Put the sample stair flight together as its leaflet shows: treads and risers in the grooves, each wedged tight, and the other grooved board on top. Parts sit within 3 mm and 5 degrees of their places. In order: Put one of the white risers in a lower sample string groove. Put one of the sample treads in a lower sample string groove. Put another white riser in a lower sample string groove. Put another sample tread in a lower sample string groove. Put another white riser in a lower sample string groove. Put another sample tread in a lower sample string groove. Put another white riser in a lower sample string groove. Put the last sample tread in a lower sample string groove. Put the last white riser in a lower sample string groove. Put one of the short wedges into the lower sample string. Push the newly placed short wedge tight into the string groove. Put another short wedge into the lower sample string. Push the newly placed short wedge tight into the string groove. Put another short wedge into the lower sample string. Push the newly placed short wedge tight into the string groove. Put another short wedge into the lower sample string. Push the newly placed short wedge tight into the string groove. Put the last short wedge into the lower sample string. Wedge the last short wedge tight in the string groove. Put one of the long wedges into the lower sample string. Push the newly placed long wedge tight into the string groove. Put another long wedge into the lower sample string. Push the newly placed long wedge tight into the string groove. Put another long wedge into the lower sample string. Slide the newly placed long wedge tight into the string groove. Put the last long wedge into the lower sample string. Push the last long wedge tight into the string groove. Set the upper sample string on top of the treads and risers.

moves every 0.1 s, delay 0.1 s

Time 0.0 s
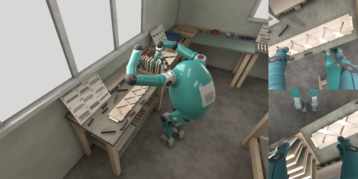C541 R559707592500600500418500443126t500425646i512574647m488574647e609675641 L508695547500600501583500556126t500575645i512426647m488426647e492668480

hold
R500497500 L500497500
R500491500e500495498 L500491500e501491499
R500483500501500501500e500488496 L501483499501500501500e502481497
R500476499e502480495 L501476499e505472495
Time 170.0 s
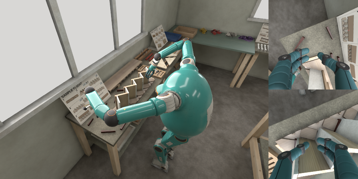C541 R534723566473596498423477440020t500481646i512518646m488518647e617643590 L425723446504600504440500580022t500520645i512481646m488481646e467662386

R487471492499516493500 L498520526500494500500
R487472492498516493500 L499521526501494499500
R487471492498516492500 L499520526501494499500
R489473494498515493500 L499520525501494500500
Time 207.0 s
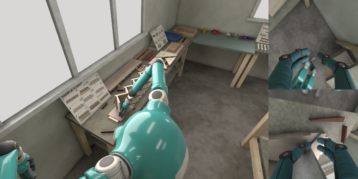C541 R471754465460588475469461414014t500487643i512518647m488518646e541646495 L366703331499600500469500595021t500520646i512481647m488482646e407647269

Rt500490503
Rt500489504
R499499500t500496502i500498499
R501498492t500501500i500496498m500497499
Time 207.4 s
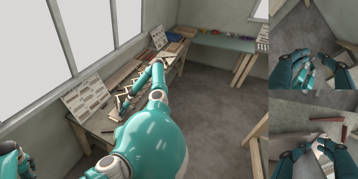C541 R471754465460588475469461413015t500485645i512518647m488518646e542646495 L366703331499600500469500595021t500520646i512481647m488482646e407647269

R506496485t500497501i500498500m500498501
R511490480
R509490480500502499500
R501499482501506498500t500499500
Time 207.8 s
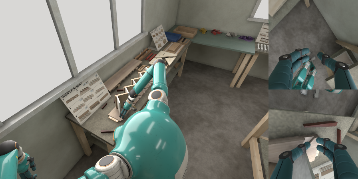C541 R474750458460588476467461414016t500483645i512516647m488516647e546646494 L366703331499600500469500595021t500520646i512481647m488482646e407647269

R491504486501510498500
R482502492502514498500
R478500496502517497500
R477499498502518496500
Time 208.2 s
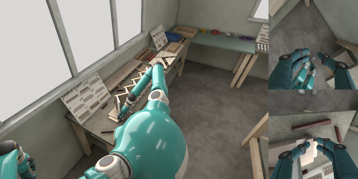C541 R467751454459590486449465421016t500483645i512516647m488516647e540653496 L366703331500600500469500595021t500520646i512481647m488482646e407647269

R478499499502518496500
R477499500502518496500
R477499501501518496500
R477498501501518496500
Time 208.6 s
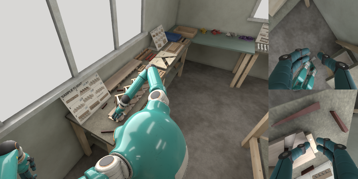C541 R457751454464593500427471437016t500483645i512516647m488516647e528658496 L366703331499600500469500595021t500520646i512481647m488482646e407647269

R477497501501518496500
R477497501501517496500e468503494
R477498501501517496500
R477498502500518495500
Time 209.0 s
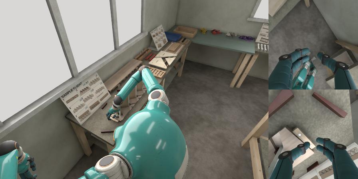C541 R447750455471595510412477459016t500483645i512516647m488516647e514660493 L366703331499600500469500595021t500520646i512481647m488482646e407647269

R477497503499518495500
R477497504499517496500
R478498505500517496500
R478498506499518496500
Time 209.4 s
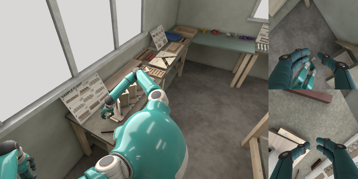C541 R437749457482597516402484485016t500483645i512516647m488516647e503662489 L366703331499600500469500595021t500520646i512481647m488482646e407647269

R478497508499517496500
R479498510499517496500
R480499511498517496500
R480499514498517496500e483501490
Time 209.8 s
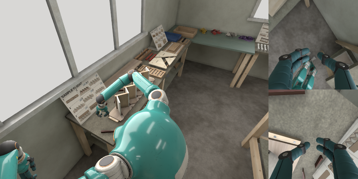C541 R428748461493598517401490512016t500483645i512516647m488516647e494664485 L366703331499600500469500595021t500520646i512481647m488482646e407647269

R482499519498517497500e485501491
R485500524497517497500e490503493
R490501528498514497500
R494501530498511498500
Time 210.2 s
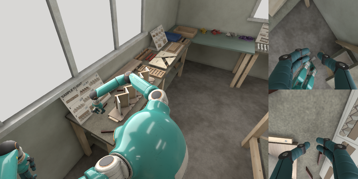C541 R422748471502599514407497536016t500483645i512516647m488516647e489665481 L366703331499600500469500595021t500520646i512481647m488482646e407647269

R498502532499509499500
R502502532499507500500
R503501532499506500500
R503500533499506499500
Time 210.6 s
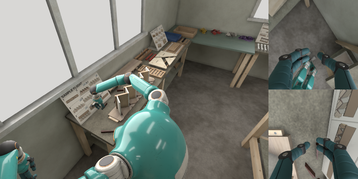C541 R422749484504599512411499546016t500483645i512516647m488516647e489666482 L366703331500600500469500595021t500520646i512481647m488482646e407647269

R503501526499505499500
R503503515500503500500
R503503507500502500500
hold
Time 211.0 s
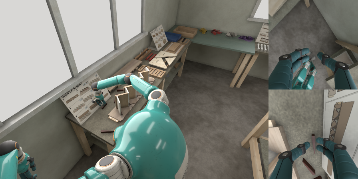C541 R423750493506599510415500552016t500483645i512516647m488516647e490668482 L366703331500600500469500595021t500520646i512481647m488482646e407647269

hold
hold
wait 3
R500507501
R500513502
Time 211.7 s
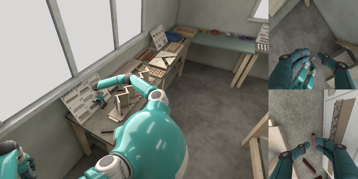C541 R423750494506599510415500552016t500483645i512516647m488516647e490669482 L366703331499600500469500595021t500520646i512481647m488482646e407647269

R500516502
R500514501
R500513501501500500500
R501511501
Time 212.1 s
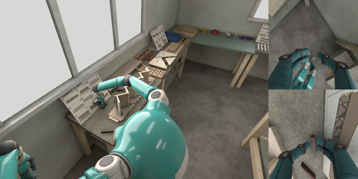C541 R423756494506599510415500552016t500483645i512516647m488516647e490672481 L366703331500600500469500595021t500520646i512481647m488482646e407647269

R500506500
hold
hold
R500500500
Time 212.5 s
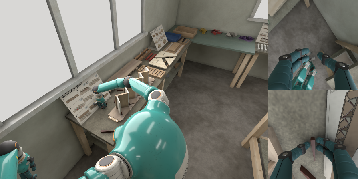C541 R424759494507599511415500552016t500483645i512516647m488516647e489674480 L366703331499600500469500595021t500520646i512481647m488482646e407647269

Rt500504500i500496500m500495500
Ri500495500m500494499
Rt500504500i500495500m500494499
Rt500504500i500495500m500494500
Rt500502500i500494500m500495500
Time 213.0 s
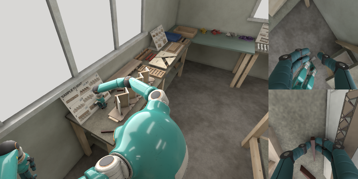C541 R424759494506599511415500552008t500486645i512512647m488511647e489674480 L366703331500600500469500595021t500520646i512481647m488482646e407647269

Rt500504499i500496499m500497499
Rt500513494i500490495m500491495
Rt500522488i500484491m500484491
Rt500524486i500482490m500482490
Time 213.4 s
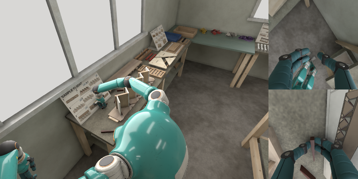C541 R424759494506599511415500552005t500487646i512510647m488509647e489674480 L366703331500600500469500595021t500520646i512481647m488482646e407647269

Rt500524487i500481491m500482491
hold
hold
R502489500500499500500e502489504
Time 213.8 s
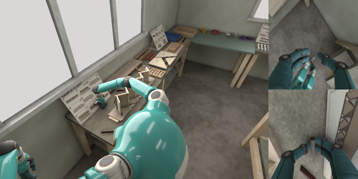C541 R424759494506599511415500552003t500489644i512510646m488509646e489674480 L366703331500600500469500595021t500520646i512481647m488482646e407647269

R504478499500498500500
R507471498500498500500
R511471496500497500500
R513470496500495500500
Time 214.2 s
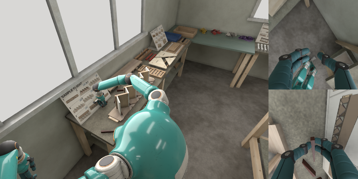C541 R426749494506599511413500550003t500489644i512510646m488509646e494665485 L366703331500600500469500595021t500520646i512481647m488482646e407647269

R514470496500495500500
R515471496500495500500
R516472495499494500500
R516472495499494500500
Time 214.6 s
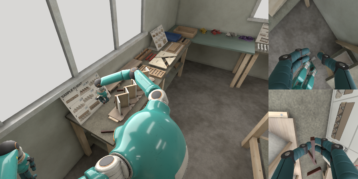C541 R432736492504599512409499542003t500489644i512510646m488509646e503657490 L366703331500600500469500595021t500520646i512481647m488482646e407647269

R517472495500495500500e518480506
R517472494500494500500
R516472494500494500500
R517473495500494500500
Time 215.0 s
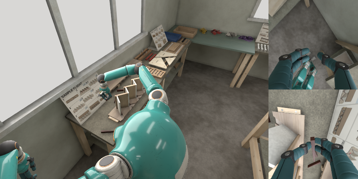C541 R439725490502599512406498535003t500489644i512510646m488509646e510651492 L366703331499600500469500595021t500520646i512481647m488482646e407647269

R517472495500494500500
R517472493500493500500
R516473492500493500500
R515475491500492500500
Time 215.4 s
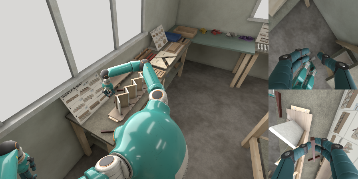C541 R447711487500599513403497524003t500489644i512510646m488509646e521643494 L366703331500600500469500595021t500520646i512481647m488482646e407647269

R513480489500491500500
R504494488500492500500
R495506487499493500500
R494507489499493500500e493500499
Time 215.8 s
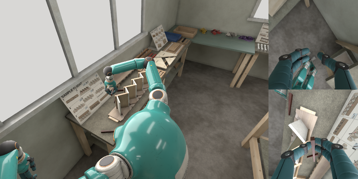C541 R451705481498599513401497512003t500489644i512510646m488509646e523641494 L366703331499600500469500595021t500520646i512481647m488482646e407647269

R497502493500493501500
R499499496500495501500
R500500499500498500500
hold
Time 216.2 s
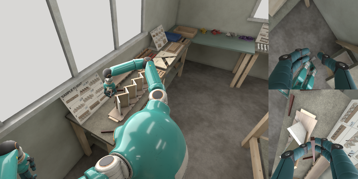C541 R449706479496599512400496503003t500489644i512510646m488509646e523641493 L366703331499600500469500595021t500520646i512481647m488482646e407647269

R500500500
hold
B500498500
B499495500
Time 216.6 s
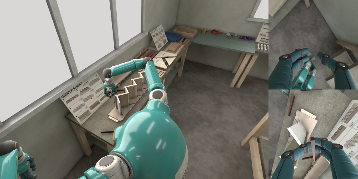C541 R449706479497599512400496503003t500489644i512510646m488509646e523641493 L366703331500600500469500595021t500520646i512481647m488482646e407647269

B498491500
B497487500
B497483500
B496480500
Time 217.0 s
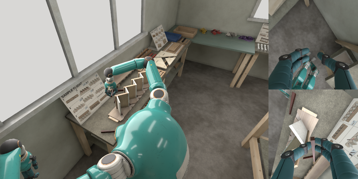C541 R452706481497599512400496503003t500489644i512510646m488509646e525641496 L368703334500600500469500595021t500520646i512481647m488482646e409647271

B495478500
B495475500
B495472500
B494470500
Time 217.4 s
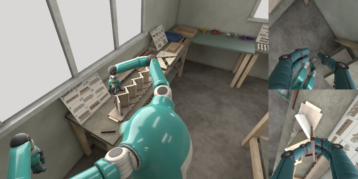C541 R460706490497599512400496503003t500489644i512510646m488509646e534641506 L376703342500600500469500595021t500520646i512481647m488482646e418647281

B493467500
B493466500
B493465500
B493463500
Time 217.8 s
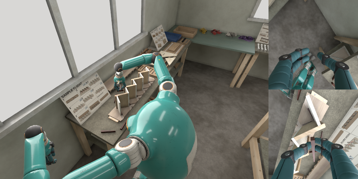C541 R470706501497599512400496503003t500489644i512510646m488509646e545641517 L387703353499600500469500595021t500520646i512481647m488482646e429647292

B493462500
B493462500
B493463500
B492463501
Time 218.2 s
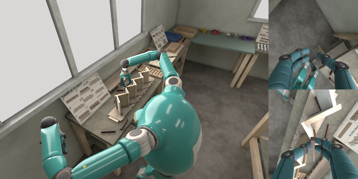C541 R482706514497599512400496503003t500489644i512510646m488509646e556641530 L398703366499600500469500595021t500520646i512481647m488482646e440647305

B492463501
B493465500
B494466500
B494468500
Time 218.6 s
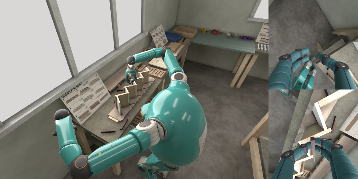C541 R493706526496599512400496503003t500489644i512510646m488509646e567641542 L409703378499600500469500595021t500520646i512481647m488482646e451647317

B494470500
B494472500
B495475500
B496478500
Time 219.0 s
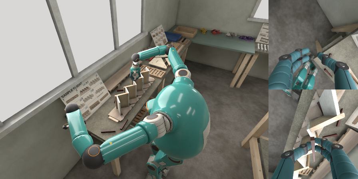C541 R502706536496599512400496503003t500489644i512510646m488509646e576641551 L418703388499600500469500595021t500520646i512481647m488482646e460647326

B496481500
B497484500
B498488500
B498491500
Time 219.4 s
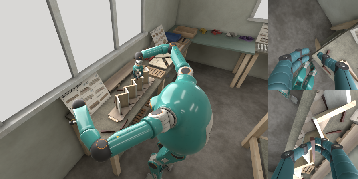C541 R507706542496599512400496503003t500489644i512510646m488509646e581641557 L424703394499600500469500595021t500520646i512481647m488482646e465647332

B499495500
hold
hold
R500501492500499500500
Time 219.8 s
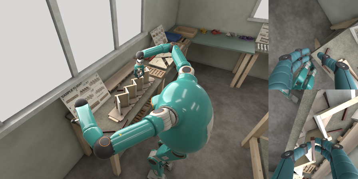C541 R508706543496599512400496503003t500489644i512510646m488509646e581641558 L425703395499600500469500595021t500520646i512481647m488482646e466647333

R502502484500498500500
R506503477500497500500
R509504473500496501500
R513509475500494501500
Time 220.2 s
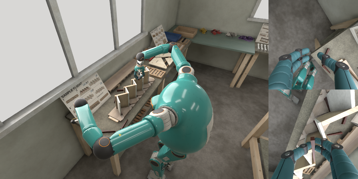C541 R509707537496599512400496500003t500489644i512510646m488509646e581641558 L425703395500600500469500595021t500520646i512481647m488482646e466647333

R516515481500493500500
R516521491499493500500
R517525499499492501500t500522488i500480490
R516526505500492501500
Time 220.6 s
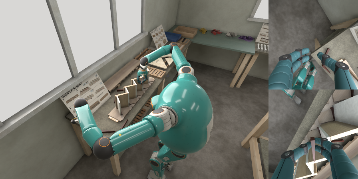C541 R516713528494599512401495490003t500489644i512510646m488509646e583643559 L425703395500600500469500595021t500520646i512481647m488482646e466647333

R515526508500493500500
R514526510500494500500
R514526512500494501500
R513525512500494501500
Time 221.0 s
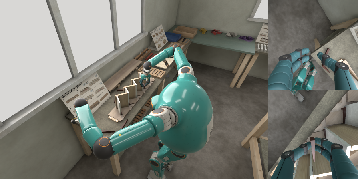C541 R523725531492599511402494479003t500489644i512509646m488509646e591647560 L425703395500600500469500595021t500520646i512481647m488482646e466647333

R512524512500494501500e513503500
R512524513500494501500
R511523513500494500500
R509523514500495500500
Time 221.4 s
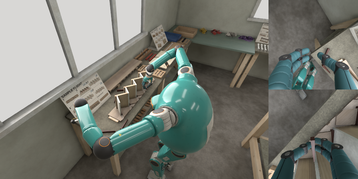C541 R528736537490599509405493470003t500489644i512509646m488509646e597649560 L425703395499600500469500595021t500520646i512481647m488482646e466647333

R507522515500496501500
R503521514500496501500
R499517513
R498509508500499500500
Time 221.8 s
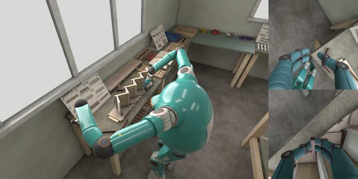C541 R531747544488599508407492463003t500489644i512509646m488509646e600653560 L425703395500600500469500595021t500520646i512481647m488482646e466647333

hold
R500500500
hold
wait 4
R494504504500499500500
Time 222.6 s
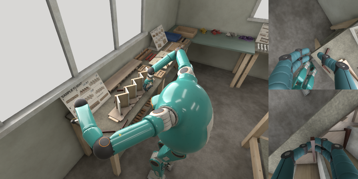C541 R531749545488599508408492463003t500489644i512509646m488509646e599653560 L425703395500600500469500595021t500520646i512481647m488482646e466647333

R488507509500498499500
R487509510
R489510508500499499500
R494510504
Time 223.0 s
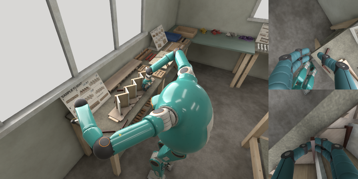C541 R527751548489599508408493461003t500489644i512509646m488509646e596656560 L425703395500600500469500595021t500520646i512481647m488482646e466647333

R498510502
R500506500
hold
hold
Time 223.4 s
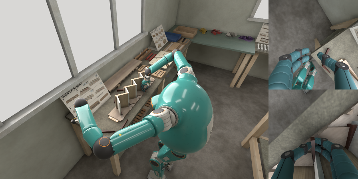C541 R525754549490599508408494460003t500489644i512510646m488509646e593658560 L425703395499600500469500595021t500520646i512481647m488482646e466647333

hold
Rt500517492i500485493m500486493
Rt500506498i500495498m500495498
Rt500499500i500501500m500501500
Rt500498500i500502500m500502500
R501503500t500496500i500502500m500503500
